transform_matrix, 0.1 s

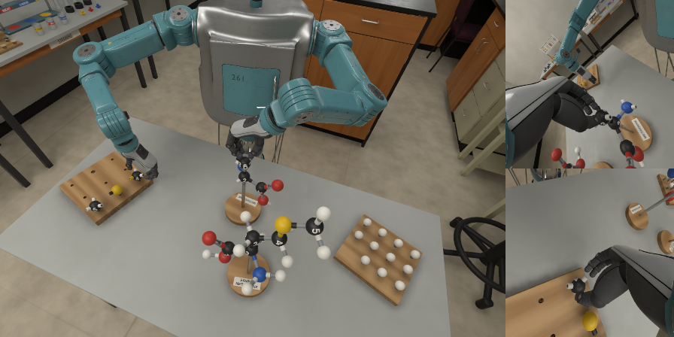R 429 -337 79, -1 -48 -88, 2 88 -48, 43, tips 15 18 124, 24 76 125, 7 76 125. L 486 26 282, 0 0 -100, 16 99 0, 11, tips 15 -34 124, 24 -60 125, 6 -60 125. Base. Camera 951 66 779, -64 -3 -77, -10 99 5
right matrix: -1.000 0.022 -0.014 0.429 0.026 0.878 -0.479 -0.337 0.002 -0.479 -0.878 0.079; gripper: 0.043; thumb: 0.015 0.018 0.124; index: 0.024 0.076 0.125; middle: 0.007 0.076 0.125
left matrix: -0.986 0.165 0.005 0.486 0.165 0.986 -0.003 0.026 -0.005 -0.002 -1.000 0.282; gripper: 0.011; thumb: 0.015 -0.034 0.124; index: 0.024 -0.060 0.125; middle: 0.006 -0.060 0.125
base: 0.000 0.000 0.000

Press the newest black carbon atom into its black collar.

right matrix: -1.000 0.022 -0.014 0.429 0.026 0.878 -0.479 -0.338 0.002 -0.479 -0.878 0.076; gripper: 0.044
left matrix: -0.986 0.165 0.004 0.486 0.165 0.986 -0.004 0.026 -0.005 -0.003 -1.000 0.280; thumb: 0.015 -0.033 0.124; index: 0.024 -0.059 0.125
